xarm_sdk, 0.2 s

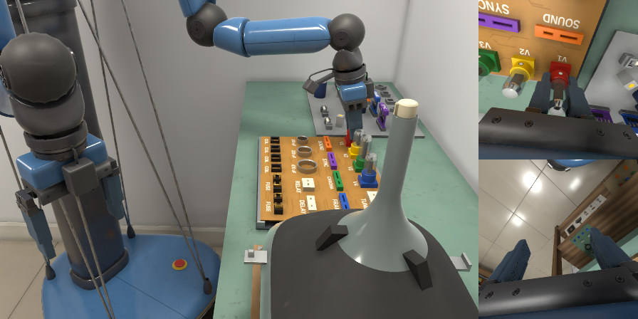R 357 -301 862, 0 0 -100, 14 99 0, 94. L 537 297 802, 18 10 -98, -50 87 0, 26. Base. Camera 782 -547 1221, -48 72 -51, 84 55 -2
right.set_servo_cartesian([357.1, -301.2, 861.8, 179.8, 0.0, 171.7])
right.set_gripper_position(850)
left.set_servo_cartesian([537.5, 297.4, 802.1, 180.0, 11.7, -150.0])
left.set_gripper_position(232)
base.move(0.0, 0.0, 0.0)

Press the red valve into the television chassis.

right.set_servo_cartesian([357.2, -301.3, 861.6, 179.8, 0.0, 171.7])
left.set_servo_cartesian([534.1, 296.9, 787.8, 180.0, 11.6, -150.0])
left.set_gripper_position(0)
base.move(0.1, 0.0, 0.0)
